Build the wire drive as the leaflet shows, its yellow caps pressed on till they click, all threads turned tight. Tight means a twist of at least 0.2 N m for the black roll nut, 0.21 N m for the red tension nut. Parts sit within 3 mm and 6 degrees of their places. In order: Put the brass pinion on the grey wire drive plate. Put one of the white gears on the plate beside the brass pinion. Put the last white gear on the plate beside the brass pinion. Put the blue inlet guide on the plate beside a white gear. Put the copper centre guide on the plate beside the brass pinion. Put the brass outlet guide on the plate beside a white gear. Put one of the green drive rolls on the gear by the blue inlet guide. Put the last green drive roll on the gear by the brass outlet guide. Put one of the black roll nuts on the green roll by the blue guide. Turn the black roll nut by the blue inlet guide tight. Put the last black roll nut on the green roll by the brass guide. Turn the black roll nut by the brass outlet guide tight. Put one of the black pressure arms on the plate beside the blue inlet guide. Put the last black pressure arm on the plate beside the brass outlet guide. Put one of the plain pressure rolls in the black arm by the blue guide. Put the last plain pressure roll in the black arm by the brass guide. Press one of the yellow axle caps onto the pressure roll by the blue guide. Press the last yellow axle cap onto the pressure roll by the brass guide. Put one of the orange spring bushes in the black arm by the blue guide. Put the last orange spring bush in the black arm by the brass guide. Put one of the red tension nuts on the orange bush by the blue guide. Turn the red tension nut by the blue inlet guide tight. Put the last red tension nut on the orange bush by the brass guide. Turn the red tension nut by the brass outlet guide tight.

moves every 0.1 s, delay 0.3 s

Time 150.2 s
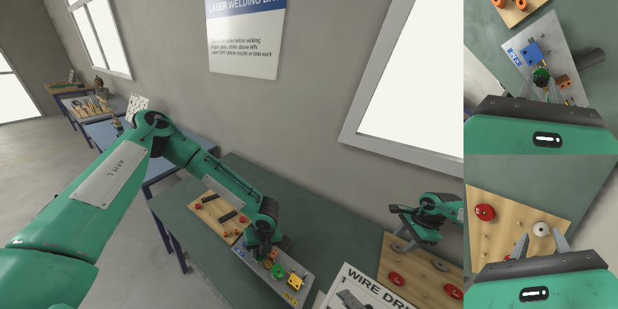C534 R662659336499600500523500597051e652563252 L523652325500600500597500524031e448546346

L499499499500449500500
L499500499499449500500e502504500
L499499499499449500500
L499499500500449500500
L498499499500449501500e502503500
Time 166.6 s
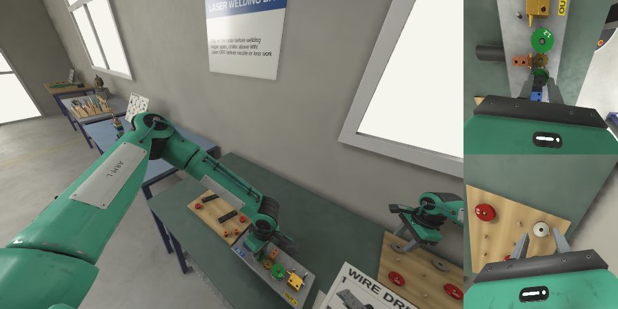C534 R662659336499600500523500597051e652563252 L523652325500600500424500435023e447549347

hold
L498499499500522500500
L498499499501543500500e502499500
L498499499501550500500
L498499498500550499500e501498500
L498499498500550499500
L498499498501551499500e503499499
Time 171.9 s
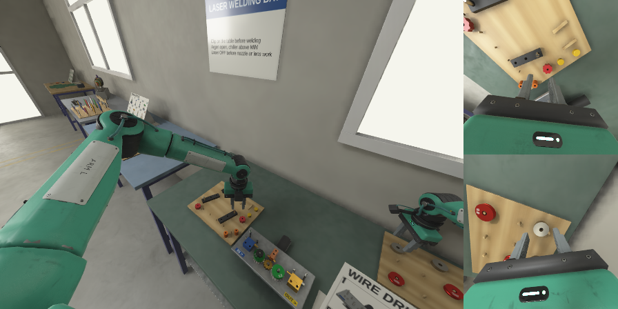C534 R662659336499600500523500597051e652563252 L505648373500600499600500503033e427547346

L480505547501484500500e508518503
L481505547501485500500e512520503
L482507545500486500500e516522502
L485510535500489500500e518521502
L490514524501492500500
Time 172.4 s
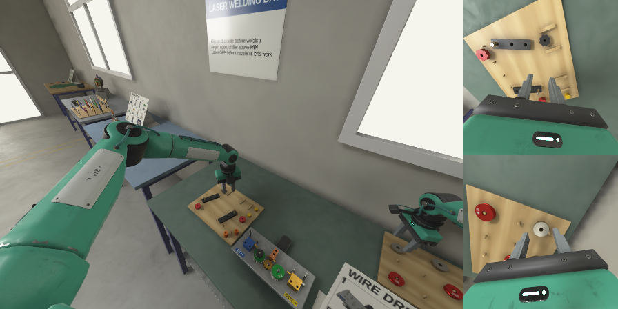C534 R662659336499600500523500597051e652563251 L494651400500600500595500532033e427555347

L494513511501495500500
L498510502
L499505499
L499501499
hold
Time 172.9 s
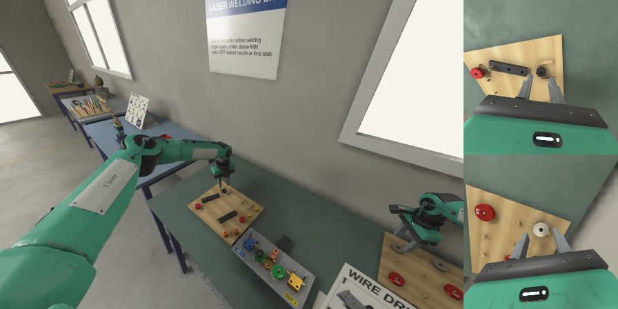C534 R662659335499600500523500597051e652563251 L488658414500600499588500547033e434564347

hold
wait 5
L499508499
L499516499
L499518499500499500500
L499515499
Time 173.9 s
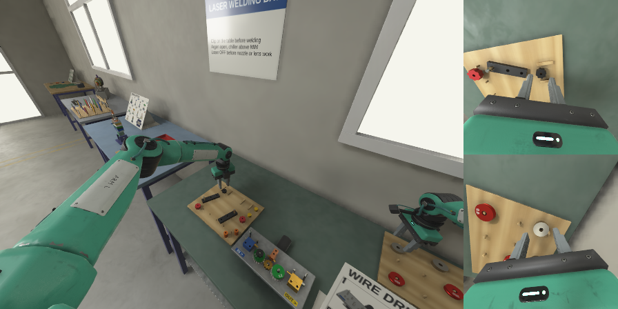C534 R662659335499600500523500597051e652563251 L489659414500600500588500547033e434565348

L499513498
L499510498
L499504499
hold
hold
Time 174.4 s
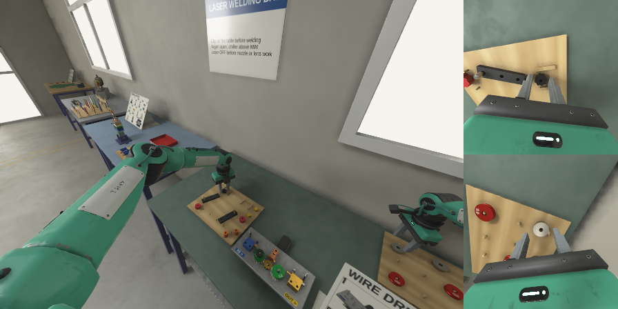C534 R662659335499600500523500597051e652563251 L489667414500600500588501548033e436572347

L499499499501500499480
hold
L498499499500500500500
hold
L499497498e507499501
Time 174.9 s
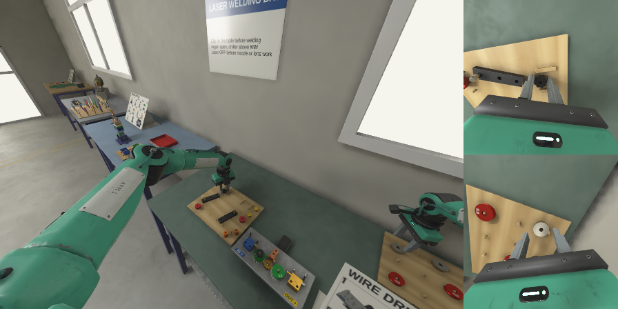C534 R662659335499600500523500597051e652563251 L489669414500600500588499548023e436573347

L499486499
L500474497500499500500
L505470485500493500500
L511472472500487500500
L515479463500484500500e493473499
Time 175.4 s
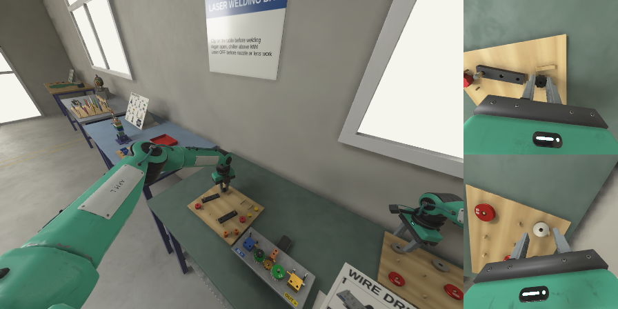C534 R662659335499600500523500597051e652563251 L489665414500600500588500548022e436570347

Re498499505 L518486458499482500500e495482499
L519489456499482500500e494491499
L519490456499482500500
L519491456499482500500
L520490457499482500500
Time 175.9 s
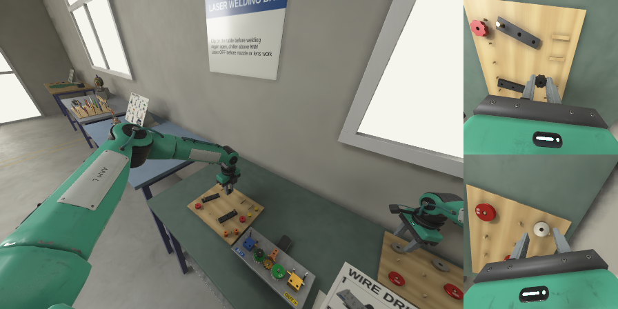C534 R662659335499600500523500597051e652563252 L497653397500600501571499570022e429556347

L519490456499482500500
L519489456499482500500e513484499
L519490456499482500500
L519490457500482500500
L518490457500482500500
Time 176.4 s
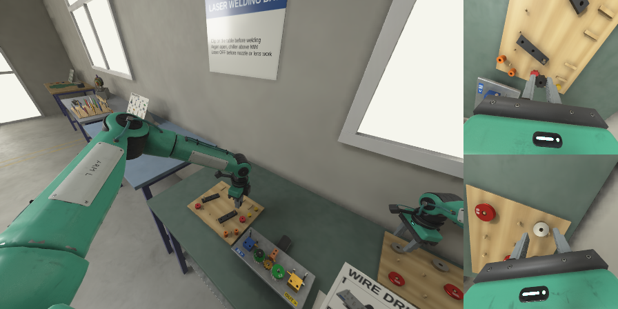C534 R662659336499600500523500597051e652562252 L508648373500600501544500590022e430549347

L518490457499482500500e520487498
L519490457499482500500e524486497
L519490456499482500500
L519490456500482500500
L518490457500481500500
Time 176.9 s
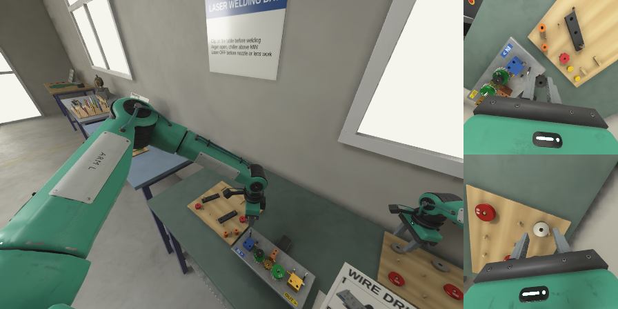C534 R662659336499600500523500597051e652562252 L519643349500600501510499599022e439540345

L518490457500481500500e529488493
L518491457499482500500e531489492
L518497458499483500500e532494492
L517506462500483500500
L510517475500488500500
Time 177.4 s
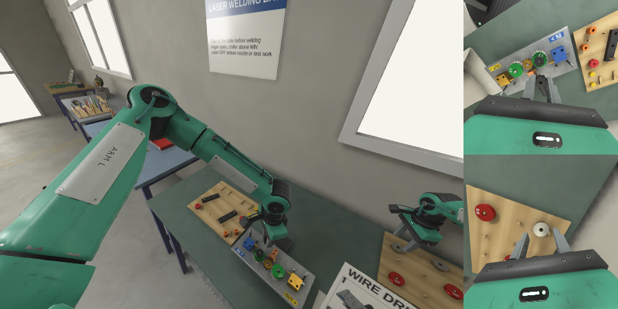C534 R662659336499600500523500597051e652562252 L530638326500600501475499597022e453532342

L504524489499494500500
L500521497499497499500
L498513499500499499500
hold
hold
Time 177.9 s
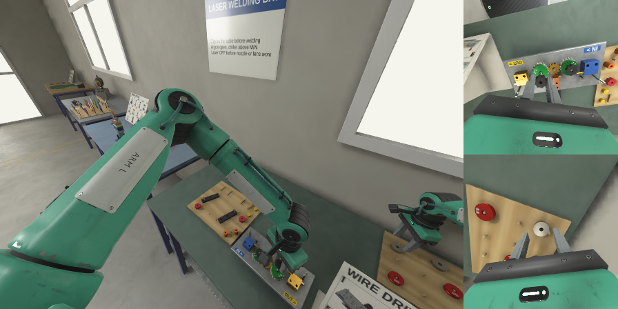C533 R662659336499600500523500597051e652562252 L536646312499600500455500589022e467533340

L499499499
hold
hold
hold
hold
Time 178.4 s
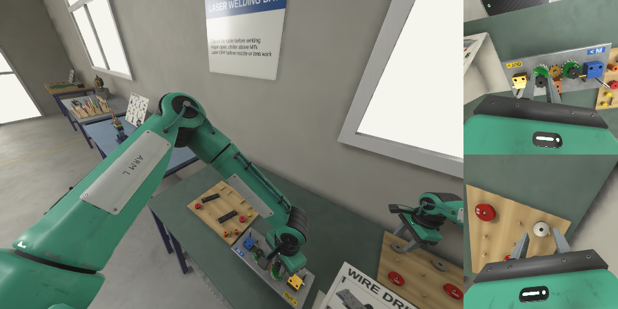C533 R662659336499600500523500597051e652562252 L536648312500600500454500589022e468535340

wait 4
L499500499
L500500499
L501502499
L500503499
L499504500
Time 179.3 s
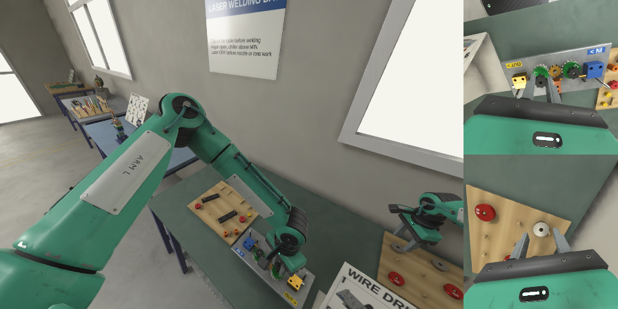C533 R662659336499600500523500597051e652562252 L536648312500600500454500589022e469535340

L499504500
L498504499
L498505499e505503499
L499504499
L499502499
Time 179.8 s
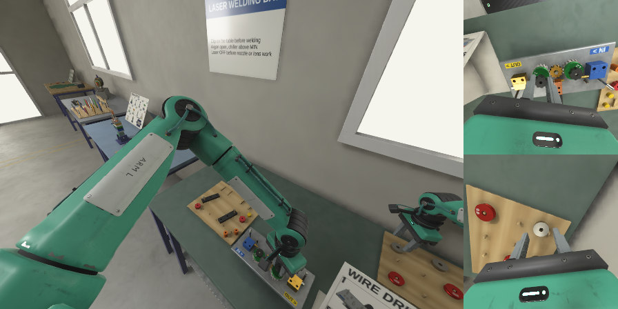C534 R662659336499600500523500597051e652562252 L537650312500600500454500589022e469537340

hold
hold
L499501499500521500500
L499501499500542500500e498509503
L499500499500550499500e498507502
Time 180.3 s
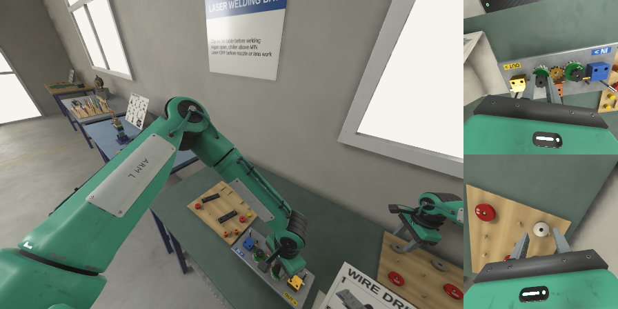C533 R662659336499600500523500597051e652562252 L537652312500600500454500589022e471538340

L499500499500551499500
L499500499500550500500e497507503
L499500499499550500500e499506502
L499500499499550499500
L499500499499550500500e498506502
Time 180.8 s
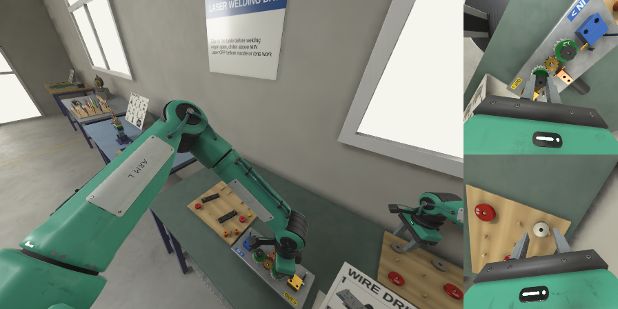C533 R662659336499600500523500597051e652562252 L537652312500600501531500595022e469540341

L499500499500550500500
L499500499500550499500e497506502
L499500499499550500500
L499500499499550500500e500506501
L499500499500550499500
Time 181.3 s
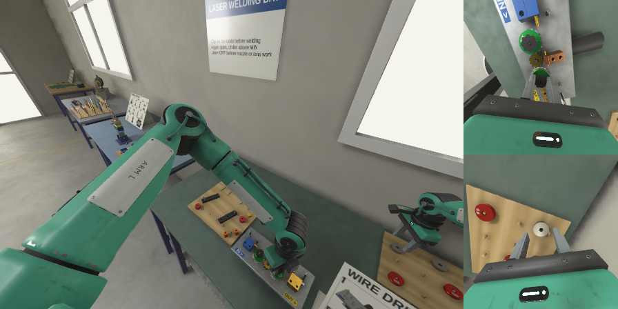C533 R662659336499600500523500597051e652562252 L537652312499600501596500529022e468542342

L499500499500549499500e499504501
L499500499499549500500
L499500499499550500500e497505502
L498500499499550499500
L498500499499550499500e498502501
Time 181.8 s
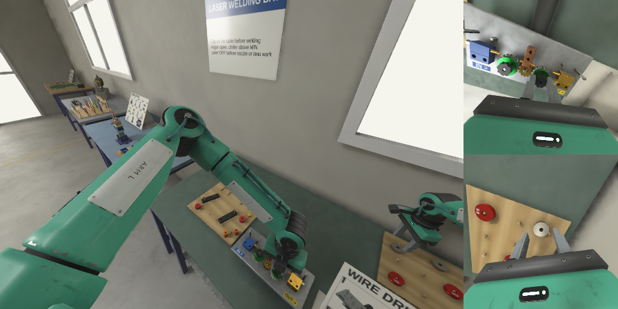C533 R662659336499600500523500597051e652562252 L537652312499600501579501439022e467543342

L498500499499550500500
L499500499499546500500
L499500499499528500500
L498500499499510500510
L498500499499502500509
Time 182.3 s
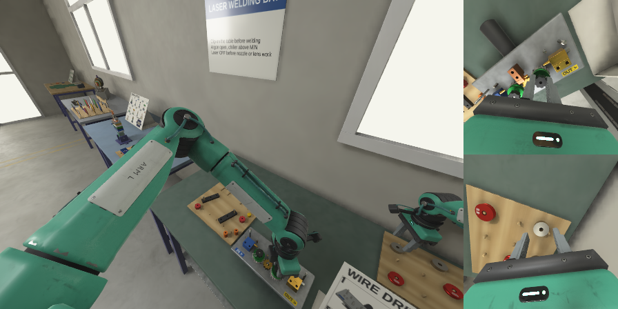C533 R662659336499600500523500597051e652562252 L537652312499600501496501400022e467544343

hold
L499499499
L499499499500496500500
L499499499500478500500e502497499
L499499499500459500500
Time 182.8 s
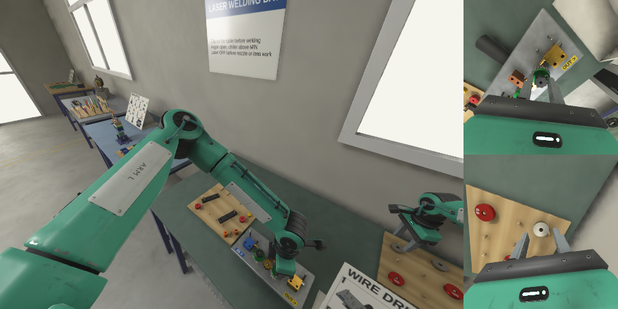C534 R662659336499600500523500597051e652562252 L537652312499600500479500402031e466545343

L499499499501450500500
L499499499501449500500e503500499
L499499499500449500500
L499499499500449500500e502498499
L498499499500449500500
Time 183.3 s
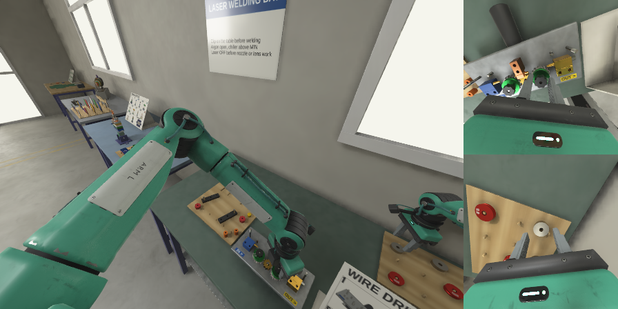C534 R662659336499600500523500597051e652562252 L537652312499600500540501409031e466545343

L499499499500449500500e502498499
L499499500500448500500
L499499500501449501500
L498500499500449501500e503499499
L499500499500449500500
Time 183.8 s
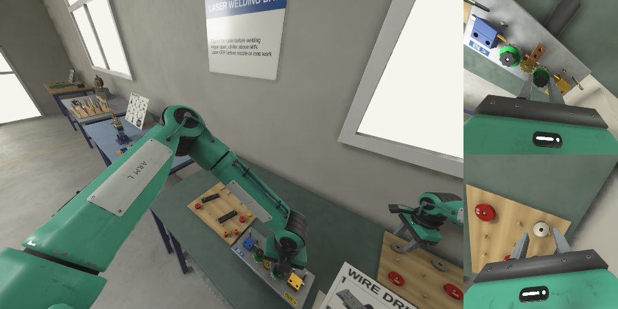C534 R662659336499600500523500597051e652562252 L537652312500600500598500483031e467543342

L499499499500449500500e502498499
L498499499500449500500
L498499499500449500500e504498498
L499499499500448500500
L499499499500449501500
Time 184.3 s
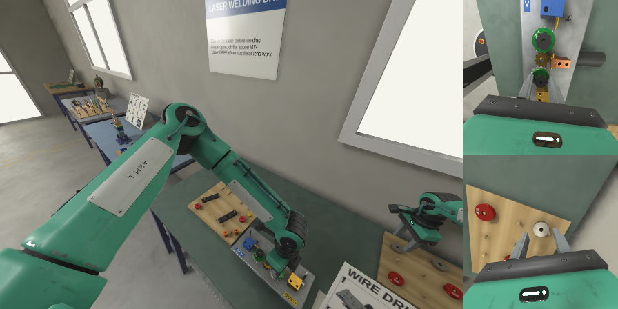C534 R662659336499600500523500597051e652562252 L537652312500600500569500572031e468541341

L499499499500449501500e504497498
L499499499501449500500
L499499500501449500500e503495498
L498500500500449500500
L499499499500449500500e504497498
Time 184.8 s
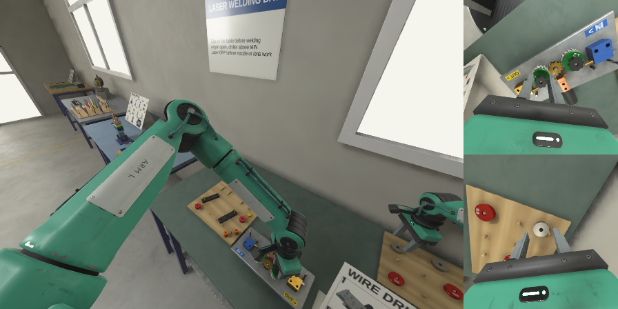C534 R662659336499600500523500597051e652562252 L537652312500600500478500598031e470539340

L499499499500449500500
L499499499500449500500e505495497
L498500499500448500500
L499499499500448500500e506496496
L499499499500449500500
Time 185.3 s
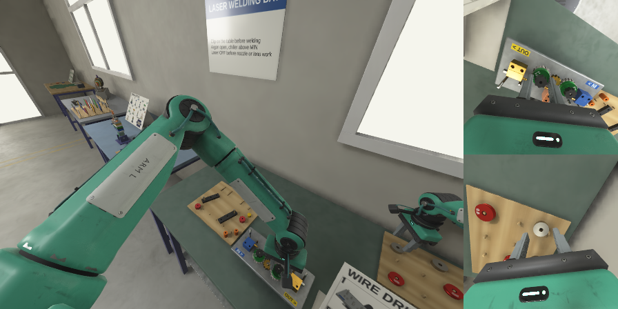C533 R662659336499600500523500597051e652562252 L537652312500600500407499536031e472537339

L499499500501453500500e506494496
L498500499500471500500
L498499499500490500500
hold
L499499499500500500482
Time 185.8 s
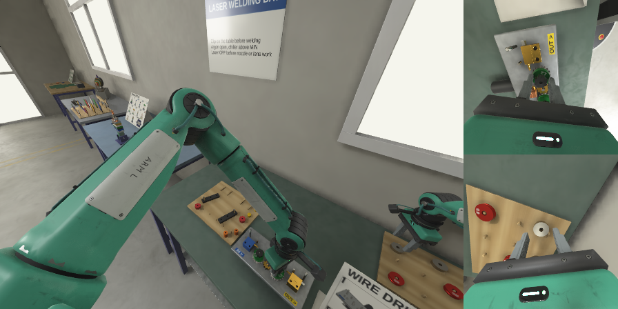C533 R662659336499600500523500597051e652562252 L537653312499600500415500448031e475533337

hold
hold
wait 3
L499499499500522500500
L499499499500544500500e496508504
L499499499500551499500
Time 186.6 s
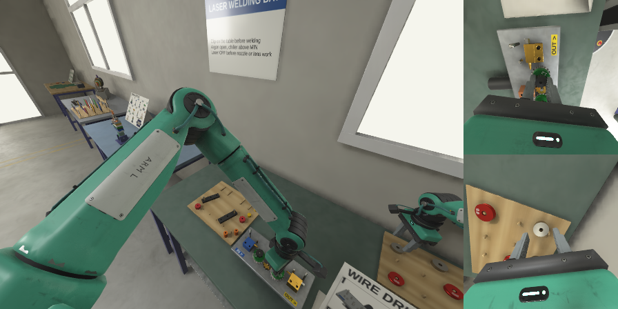C534 R662659336499600500523500597051e652562252 L537653312499600500417500445022e475532336

L499499499499551499500e494510505
L499499499499551499500
L499499499499551500500e494509505
L499499499499551500500
L499499499499551499500e495508504
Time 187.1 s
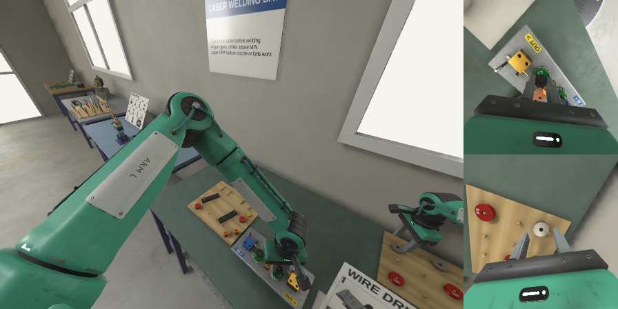C534 R662659336499600500523500597051e652562252 L537652312499600500401499513022e473535338

L498499499499551499500
L498499499499551500500e496507503
L498499499499551500500
L498499499499551500500e496507503
L498499499499551500500
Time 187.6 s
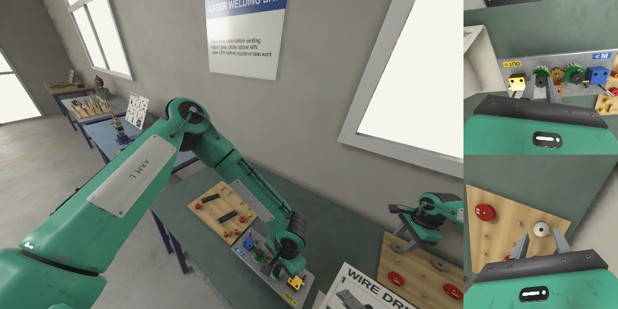C533 R662659336499600500523500597051e652562252 L537653312499600500456499590022e470539340

L498499499499551500500e498506502
L498499499499551500500
L498499499499551500500e498507502
L498499499499552500500
L498499499499552500500e497505502
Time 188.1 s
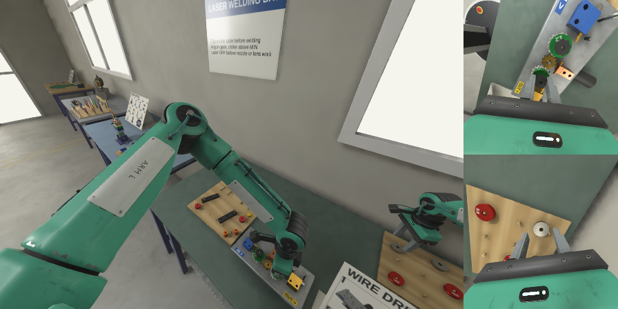C533 R662659336499600500523500597051e652562252 L537652312499600501550500587022e469541341

L498499499499551500500
L499499499499551500500e499503501
L499498499499551500500
L499498499499551500500e499504501
L499498500499551500500
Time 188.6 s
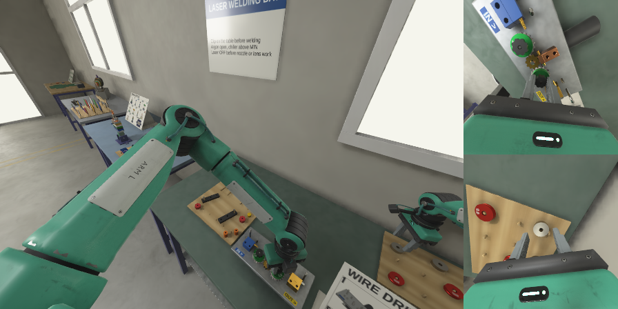C533 R662659336499600500523500597051e652562252 L537652312499600501600500507022e468543342

L499498499500551500500e499503501
L499498499500551500500
L499498499500551500500e499502501
L499498499500551500500
L499498499499548500500e498502501
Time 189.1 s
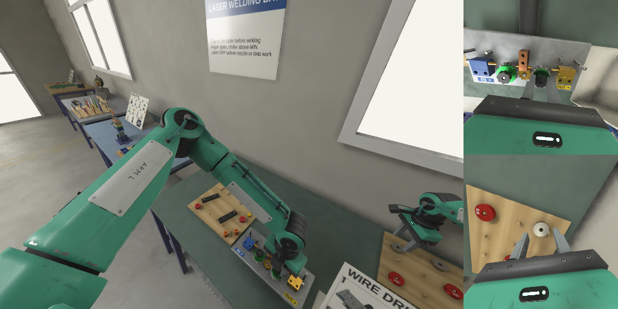C534 R662659336499600500523500597051e652562252 L537653312499600501561501421022e467544342

L499498499499530500500
L499498499500510500510
L499498499500501500509
hold
hold
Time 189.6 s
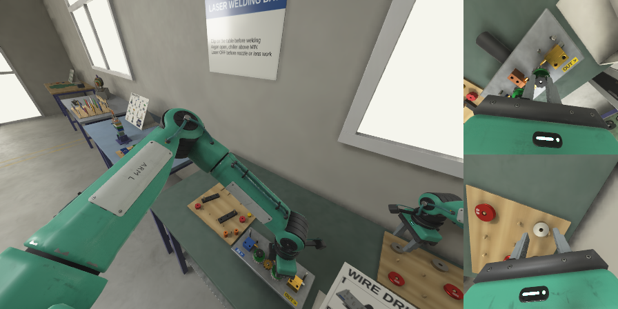C534 R662659336499600500523500597051e652562252 L537653312499600501482501402022e467545343

L498500499500496500500
L498500499500478500500
L499499499500459500500e501501500
L499499500500451500500
L499499499500449500500e502498499
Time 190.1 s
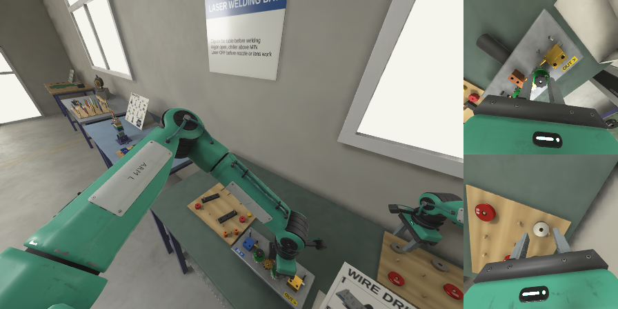C533 R662659336499600500523500597051e652562252 L537652312499600501483501401031e467545343

L499500499501449500500
L499499499501449500500
L498499499500449500500e500499500
L498499499500449500500
L499499499501449500500e503498499
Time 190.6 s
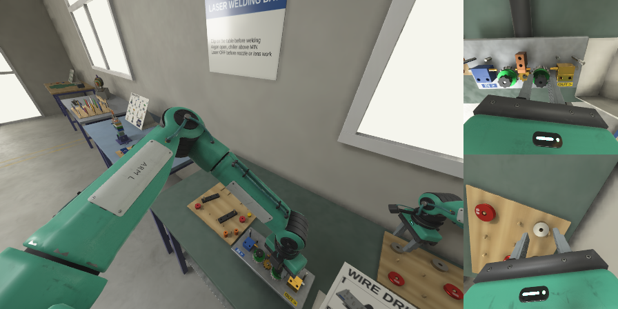C534 R662659336499600500523500597051e652562252 L537652312499600501566501425031e467544342

L499499500501448500500
L499499500500448500500e502498499
L499499499500449500500
L499499499500449500500
L498500499500449500500e504499498
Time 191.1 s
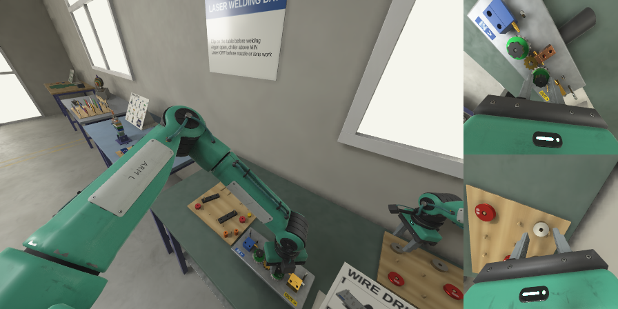C533 R662659336499600500523500597051e652562252 L537653312499600501599501513031e468543342

L498500499500449501500
L499499499500449501500
L499498499500449500500e503497498
L499499499501449500500
L499499499501449500500
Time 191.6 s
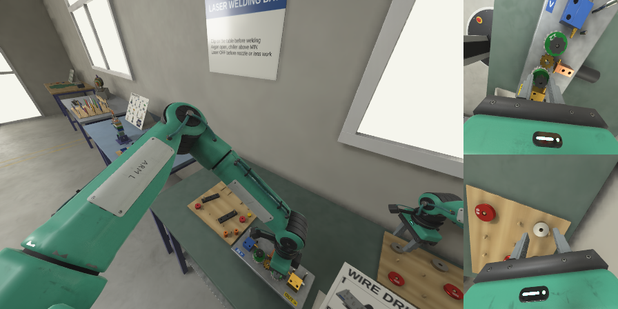C534 R662659336499600500523500597051e652562252 L537653312499600500544500590031e469541341

L499499499500449500500e502497499
L498499500500449500500
L498500500500449500500e503496498
L499500499500449500500
L499499499501449500500
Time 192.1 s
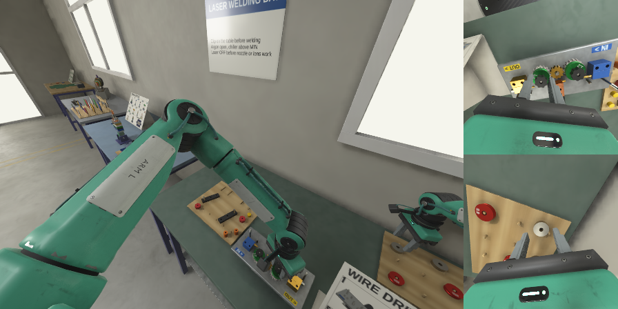C533 R662659336499600500523500597051e652562252 L537652312499600500450500587031e470539340

L499499499501449500500e506494496
L499499499500449500500
L499499499500449500500e506494496
L499499499500452500500
L499499499500470500500
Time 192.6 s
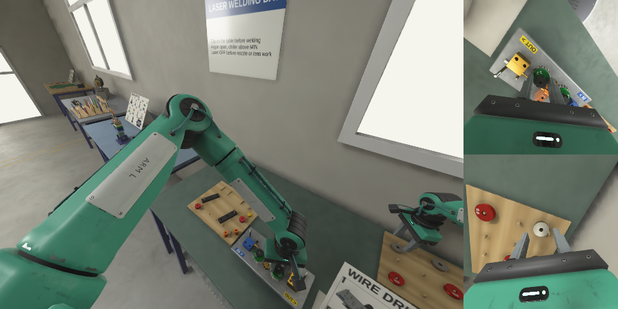C534 R662659336499600500523500597051e652562252 L537652312500600500400500507031e473535338

hold
hold
L498499499500500500482
hold
hold
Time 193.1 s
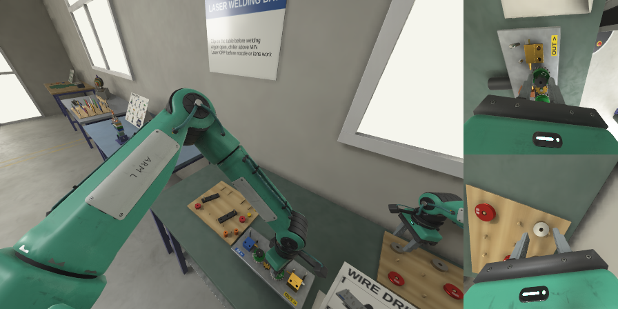C533 R662659336499600500523500597051e652562252 L537652312499600500417500444031e474533337

hold
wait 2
L499499499500522500500
L499499499500544499500e496508504
L499499499500551499500
L499499499500551499500e494509505
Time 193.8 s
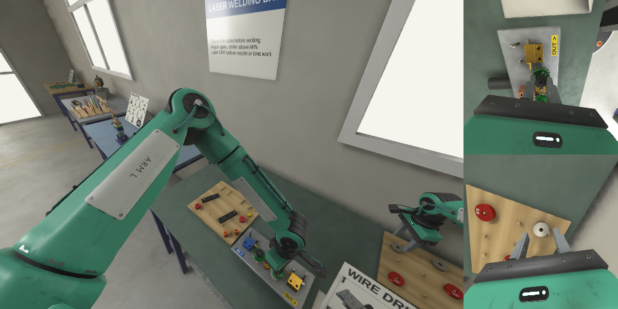C534 R662659336499600500523500597051e652562252 L537652312499600500415499448022e474533337

L499499499500551499500
L499499499499551499500e495508504
L499499499499551499500
L499499499499551499500e495508504
L499499499499551499500
